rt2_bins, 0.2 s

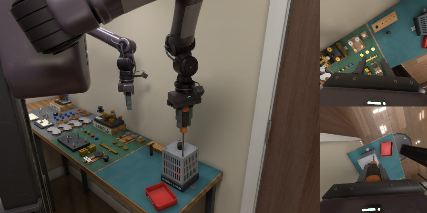R 439 -33 294, 0 0 -100, -98 -18 0, 29. L 316 341 247, 0 0 -100, -9 -100 0, 44. Base. Camera 116 -721 647, 30 88 -36, 94 -33 -1

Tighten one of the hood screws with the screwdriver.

0 128 128 128 129 127 50 254 128 128 128 128 128 128 154 128 128 128
